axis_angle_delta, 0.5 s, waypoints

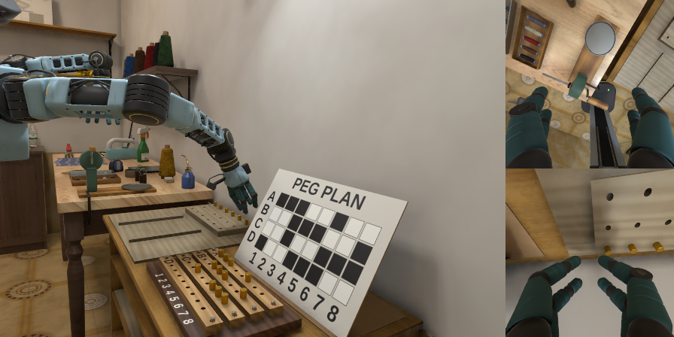R 557 -514 102, 36 -23 -90, 53 85 -1, 23, tips 18 -20 131, 19 19 131, -19 20 131, -19 -19 131. L 480 111 340, 0 0 -100, 0 -100 0, 112, tips 19 66 131, 19 -66 131, -19 -66 131, -19 66 131. Base. Camera -326 -1101 383, 83 54 -15, 55 -84 4

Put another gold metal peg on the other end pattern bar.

right position: 4.7 1.6 -2.4; rotation: 0.03 -0.08 1.00 6.2; gripper: 2.3; index: 0.0 0.1 0.0; middle: 0.0 0.0 0.0; ring: 0.0 0.0 0.0
left position: 0.0 0.0 0.0
base: 0.0 0.0 0.0
